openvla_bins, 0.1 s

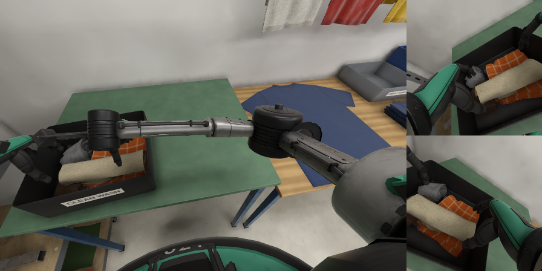R -255 38 491, -18 64 75, -28 -76 59, 84, tips 15 -3 125, 23 96 126, 7 96 125, -9 40 66, -21 39 59. L -426 76 455, 16 57 80, 27 76 -59, 84, tips 15 2 124, 24 -96 126, 7 -97 125, -10 -40 66, -21 -39 60. Base. Head -11 49. Camera 1411, 1 -64 -77

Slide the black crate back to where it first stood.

131 131 125 126 128 128 170 128 129 128 128 127 128 128 126 128 128 128 128 128 128 128 130 131 125 126 128 128 164 128 127 128 128 130 128 128 130 128 128 128 128 128 128 128 128 128 128 128 128
